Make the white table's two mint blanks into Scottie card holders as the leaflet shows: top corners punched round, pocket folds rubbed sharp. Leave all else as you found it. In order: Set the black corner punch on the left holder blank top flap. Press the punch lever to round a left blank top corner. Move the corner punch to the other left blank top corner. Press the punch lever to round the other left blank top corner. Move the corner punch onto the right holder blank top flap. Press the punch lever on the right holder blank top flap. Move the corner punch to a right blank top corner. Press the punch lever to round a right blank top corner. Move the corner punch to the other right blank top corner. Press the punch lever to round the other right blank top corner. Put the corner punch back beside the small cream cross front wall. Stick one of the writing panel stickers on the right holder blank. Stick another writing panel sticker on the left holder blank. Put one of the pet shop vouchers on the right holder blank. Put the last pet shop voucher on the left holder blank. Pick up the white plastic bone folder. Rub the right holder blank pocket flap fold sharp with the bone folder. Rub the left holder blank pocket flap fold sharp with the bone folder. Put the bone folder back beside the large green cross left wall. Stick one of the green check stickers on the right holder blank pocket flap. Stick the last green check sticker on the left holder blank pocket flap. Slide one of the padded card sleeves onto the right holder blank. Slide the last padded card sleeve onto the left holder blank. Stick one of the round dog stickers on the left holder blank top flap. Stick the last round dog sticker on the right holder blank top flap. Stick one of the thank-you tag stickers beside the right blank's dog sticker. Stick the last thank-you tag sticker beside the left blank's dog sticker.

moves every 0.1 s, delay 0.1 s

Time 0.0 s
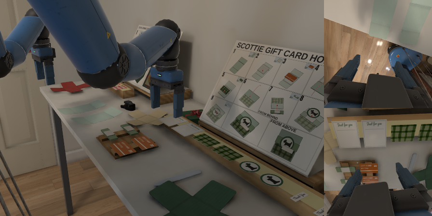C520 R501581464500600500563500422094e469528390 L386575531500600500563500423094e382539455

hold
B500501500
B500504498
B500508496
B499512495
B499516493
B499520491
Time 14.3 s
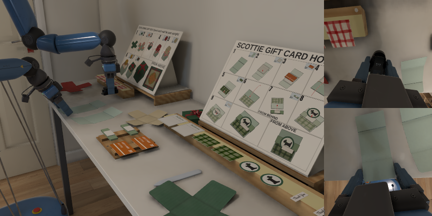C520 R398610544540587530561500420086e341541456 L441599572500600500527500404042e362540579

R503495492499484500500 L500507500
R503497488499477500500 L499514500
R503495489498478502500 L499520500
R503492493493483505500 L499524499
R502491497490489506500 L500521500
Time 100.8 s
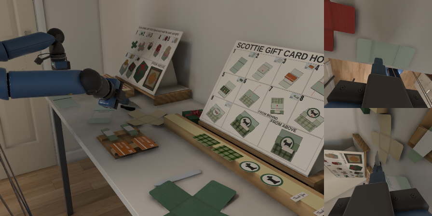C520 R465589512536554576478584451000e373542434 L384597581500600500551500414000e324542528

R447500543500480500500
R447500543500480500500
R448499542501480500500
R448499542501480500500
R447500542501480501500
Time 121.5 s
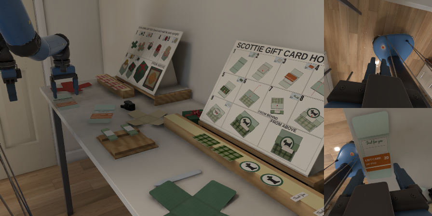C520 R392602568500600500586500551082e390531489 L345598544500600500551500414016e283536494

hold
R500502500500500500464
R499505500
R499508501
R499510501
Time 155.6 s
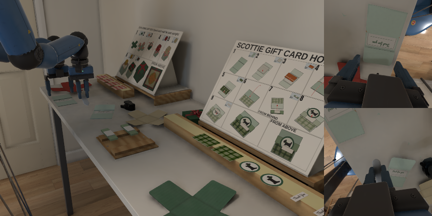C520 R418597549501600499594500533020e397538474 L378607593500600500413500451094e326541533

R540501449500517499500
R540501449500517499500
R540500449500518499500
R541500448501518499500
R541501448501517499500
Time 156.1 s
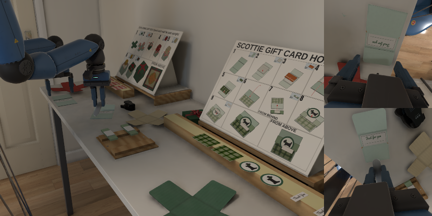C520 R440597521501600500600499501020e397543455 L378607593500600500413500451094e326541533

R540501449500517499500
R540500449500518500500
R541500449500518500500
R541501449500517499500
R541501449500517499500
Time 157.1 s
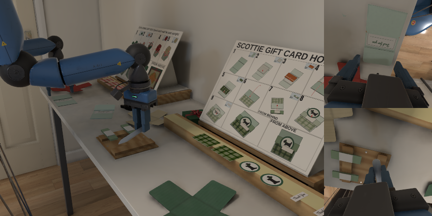C520 R484598465503600503580499440020e403543446 L378607593500600500413500451094e326541533

R541500448500518500500
R541500448500517500500
R541502449500517499500
R537510454500516499500
R532519460500514499500
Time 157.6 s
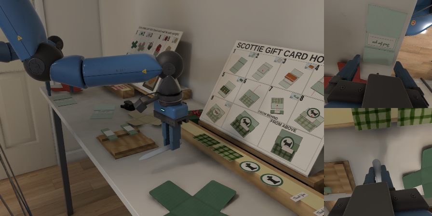C520 R507599437504600502556500417020e422537441 L378607593500600500413500451094e326541533

R521524473500509499500
R510524487500505499500
R504518495
R501511499500500500511
R500505500
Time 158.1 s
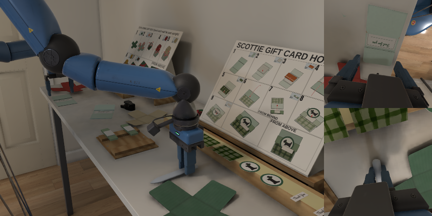C520 R515610427505600502546500411020e435531436 L378607593500600500413500451094e326541533

hold
hold
hold
hold
hold
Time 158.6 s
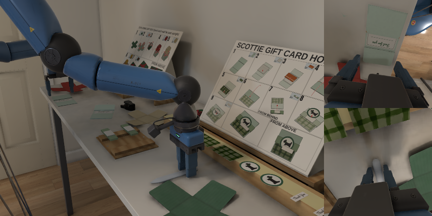C520 R515611427504600502546500411031e435531436 L378607593500600500413499451094e326541533

hold
hold
R500495500501502500500
R501489500503504499496
R505484501508511498500
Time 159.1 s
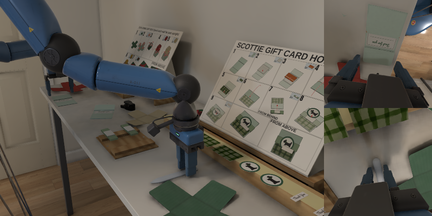C520 R514610427505600503545501411031e435531436 L378607593500600500413500451094e326541533

R508481501514518497500
R510479501519523495500
R510480500521527495500
R511481501522528495500
R512483501522527495500
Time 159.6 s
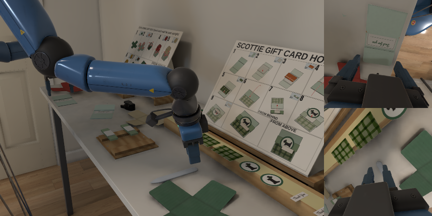C520 R520599428520594529507528404027e432532431 L378607593500600500413500451094e326541533

R512486501522527495500
R512489501522528495500
R511494502521528495500
R511496501521527494500
R511498501522527494500
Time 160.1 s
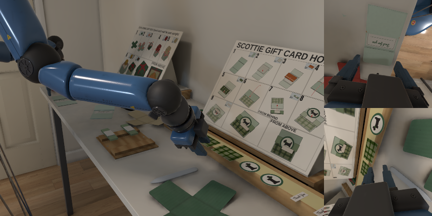C520 R526593428549574547466565432027e425536429 L378607593500600500413500451094e326541533

R511499501521527495500
R508501501516522496500
R505502501511515497500
R503502501506507498500
R501501500502502499500
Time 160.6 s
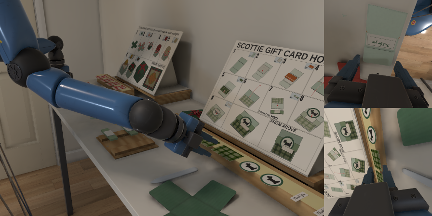C520 R531593429572555542452583472027e417539431 L378607593500600500413500451094e326541533

hold
hold
R506504504
R513509508
R517512510
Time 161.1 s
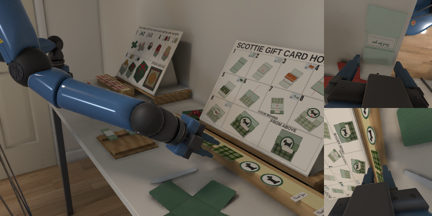C520 R533595430572554542453584473027e418539431 L378607593500600500413500451094e326541533

R518514511
R516512509
R511508506
hold
R500500501
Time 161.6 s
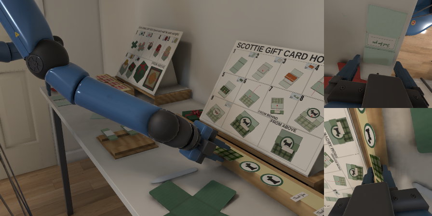C520 R541601434572554543453584473027e429534430 L378607593500600500413499451094e326541533

hold
R500500500500500500474
hold
hold
hold
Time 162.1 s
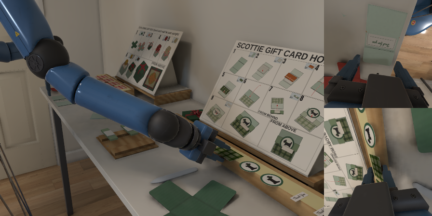C520 R541601435572555543453584473021e429533430 L378607593500600500413500451094e326541533

hold
hold
hold
hold
R500497500 L507490494500496500460
R500492500 L516481485500492500460
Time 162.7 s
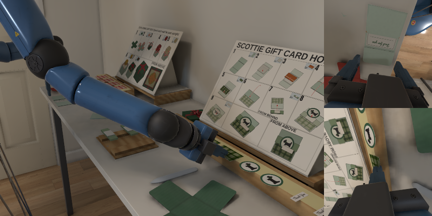C520 R540601434572555542453584472000e429533430 L378606593500600500414499450094e326541533

R498483499 L527479474500486500460
R494473500 L535482465500480499500
R483468507501497497500 L540488459500477499460
R466480518501493498500 L541496457500476499460
R460492531501490499500 L545500456499476499460
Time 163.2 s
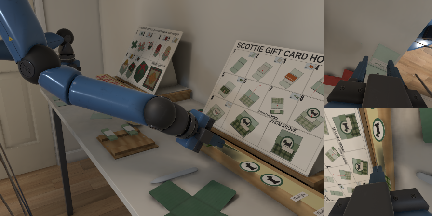C520 R536592436571555544454584470000e422537432 L397598575500600501435500424045e330541530

R457503542501487500500 L549500455499475500462
R456506546502485500500 L550501455499475500500
R454504546502484500500 L549501456499475500500
R452501546501484499500 L547499456500475500500
R450499546501485499500 L545498457500477499500
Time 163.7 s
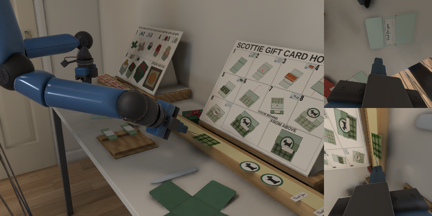C520 R514593457559554560461584462000e403543439 L420598553499600500473500404000e344537528

R450499545501485500500 L536498465499481499500
R450500546501485500500 L526498475499486499500
R452501546502485499500 L514498487500493499500
R452501546502484500500
R452500545501484500500
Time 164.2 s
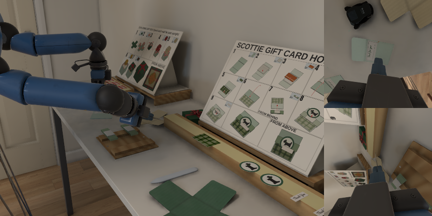C520 R485593484539552576476585454000e385544442 L437597536500600501503501400000e359531525

R452500545501485500500
R451500545501485500500
R451500545501485499500 L500500500
R452500544501485500500
R453502543501485500500
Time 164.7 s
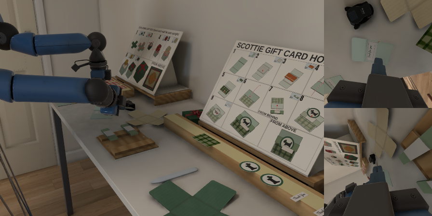C520 R459593509517552584490586449000e375543438 L437597537500600500503500400000e358531525

R457511541502486500500
R461520537502488500500
R471523527501491500500
R482521517500494500500
R491513508500497500500
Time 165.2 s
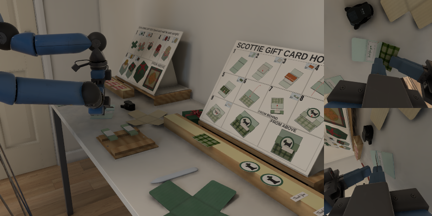C520 R439601528499550586501586450000e378543434 L437597537500600500503500400000e359531525

R497504502
hold
hold
R500503499500499500500 L499506500
R500507499 L500512500
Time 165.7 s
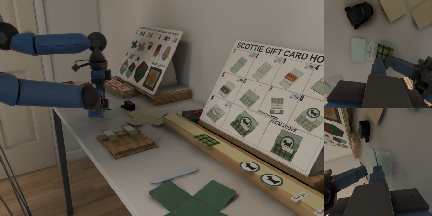C520 R438603530497550587502587450000e379543435 L437597537500600500503500400000e358531525

R500509500500499500500 L500518500500499500500
R499510499 L500523500
R499508499 L500523500
R500505500 L500519500
L500512500
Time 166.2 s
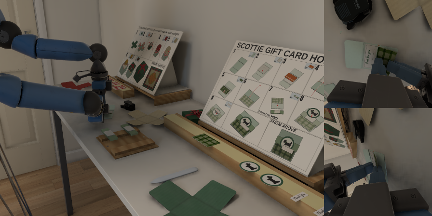C520 R437608529496550587503587450000e381543436 L437609537500600500504500400000e360530525

L500507500
R500499500 L500503500
R500498501500500500510
R500498501500500500509
hold
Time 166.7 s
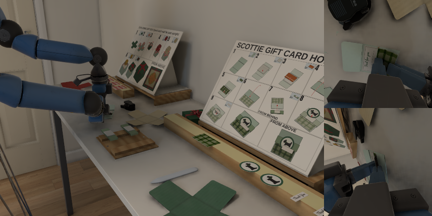C520 R438608529496550587503587450000e382543437 L437611537500600500504500400000e362529525

L499501500
hold
hold
hold
R500499497
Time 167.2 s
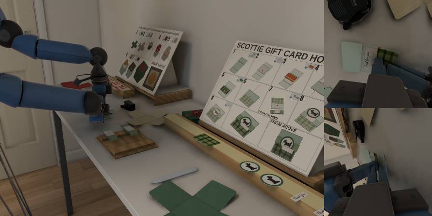C520 R438608530496550586503587450009e381543437 L437611537500600500504500400000e362529525

R500497493
R500495486
R501493480 L500501500
R501492479 L500497499
R501492483 L500493496
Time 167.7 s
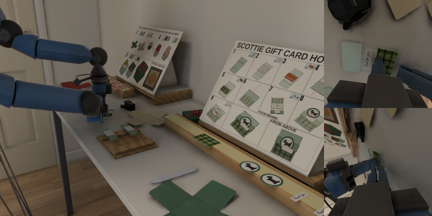C520 R438605522496550587503587450009e378543435 L437611536500600500504500400000e362529525

R500495491 L501494488
L500499483
L501504488
L501507496
L500505499
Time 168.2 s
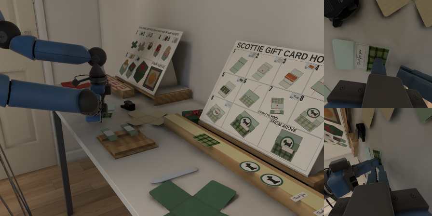C520 R438604519496550586503587450009e375542435 L437610531500600500504500400000e361530523

L500501500
L501497500
L503494501
L511495503
L518498504
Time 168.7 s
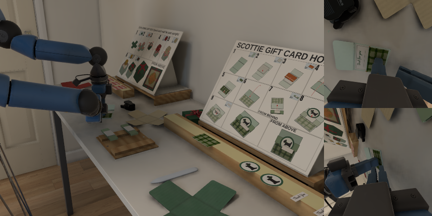C520 R438604519496550586503587450009e375543435 L439610531500600500504500400000e362529523

L514503502
L504507501
L500505500
R499499500 L499501500
L497497500
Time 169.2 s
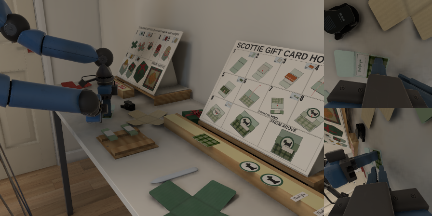C520 R438604519496550586503587450009e375542435 L443611532500600500504500400000e369524524

L492494500
L477495499
L465499498
L473504499
L490507500
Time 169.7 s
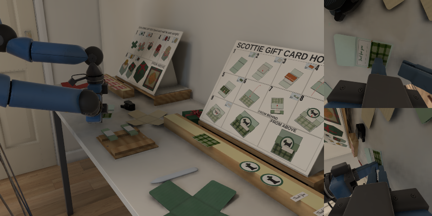C520 R438604519496550586502587450009e375543435 L434610532500600500504500400000e356532523

L499505500
hold
hold
hold
hold
